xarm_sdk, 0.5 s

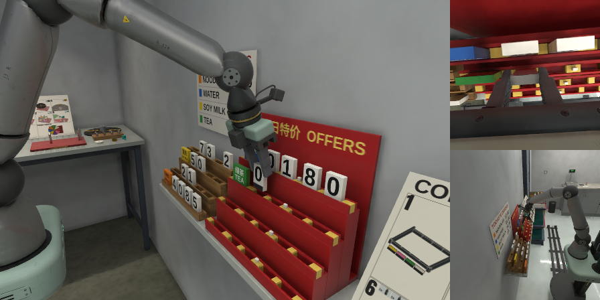R 554 -232 194, 34 0 -94, 1 -100 0, 35. Base. Camera 184 -683 408, 50 82 -28, 85 -52 0
arm.set_servo_cartesian([554.1, -232.5, 194.4, -180.0, -19.8, 0.5])
arm.set_gripper_position(270)
base.move(0.0, 0.0, 0.0)

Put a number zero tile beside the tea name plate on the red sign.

arm.set_servo_cartesian([553.8, -232.3, 177.2, -180.0, -19.7, 0.5])
arm.set_gripper_position(201)
base.move(0.0, 0.1, 0.0)
